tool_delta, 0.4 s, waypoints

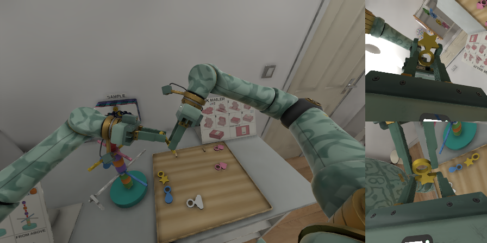R -30 270 285, -45 79 -42, -11 41 90, 46. L -62 251 290, 97 23 2, -11 41 90, 32. Base. Head -27 34. Camera 616, 0 57 82, 100 0 0

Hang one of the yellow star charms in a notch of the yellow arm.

R500501500499500501515 L500500499500501500468 B500500500 E501502
